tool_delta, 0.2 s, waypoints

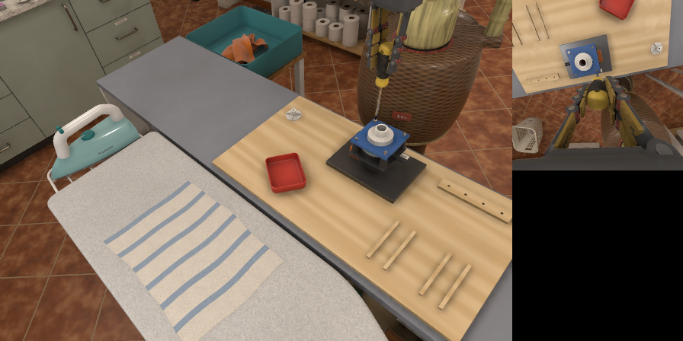R 222 456 685, 1 100 0, -57 0 82, 30. Camera 747, -9 75 66, 99 12 0

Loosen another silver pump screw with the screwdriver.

R500500500500500560491
